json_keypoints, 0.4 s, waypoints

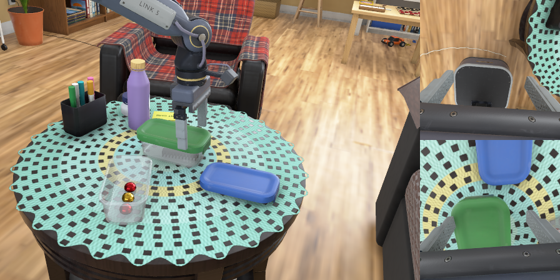R 543 -569 91, -1 -8 -100, -100 -1 1, 110. L 445 -26 280, 0 0 -100, 0 -100 0, 110. Camera -182 -844 522, 82 26 -50, 34 -94 7
{"right": {"points": [544.5, -559.5, 210.1, 608.4, -568.2, 89.9, 478.5, -570.0, 91.1]}, "left": {"points": [445.1, -26.1, 399.9, 444.9, -90.8, 279.7, 444.8, 39.2, 280.0]}}

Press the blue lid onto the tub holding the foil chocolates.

{"right": {"points": [510.1, -654.6, 164.9, 574.8, -697.1, 52.5, 444.9, -697.5, 53.0]}, "left": {"points": [445.2, -26.0, 399.8, 444.9, -90.7, 279.6, 444.8, 39.3, 279.9]}}
